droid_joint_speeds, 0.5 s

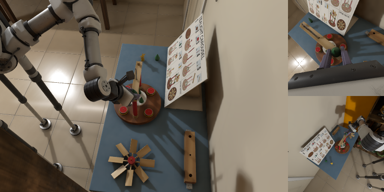R joints -50 111 97 117 -74 -97 53, 741 59 225, 33 55 -77, 87 -50 1, 28. Torso joints 678. Base. Camera 909 -384 940, -15 52 -84, 96 27 0

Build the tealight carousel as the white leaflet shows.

[0.00, 0.00, 0.00, 0.01, 0.01, 0.00, 0.00, 0.59, 0.000, 0.000, 0.000, 0.000]
